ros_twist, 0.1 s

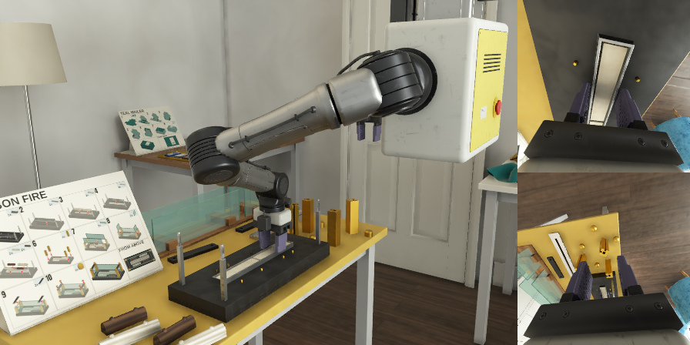R 340 -360 1108, -1 0 -100, -100 0 1, 42. L 416 88 865, 0 0 -100, -100 1 0, 42. Base. Camera -321 1118 1369, 59 -78 -23, -80 -60 -3

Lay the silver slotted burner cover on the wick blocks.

right_twist: {linear: {x: 0.000, y: 0.000, z: 0.000}, angular: {x: 0.00, y: 0.00, z: 0.00}}
right_gripper: {position: 0.042}
left_twist: {linear: {x: 0.000, y: -0.001, z: 0.069}, angular: {x: 0.00, y: 0.00, z: 0.00}}
left_gripper: {position: 0.042}
cmd_vel: {linear: {x: 0.000, y: 0.000}, angular: {z: 0.00}}
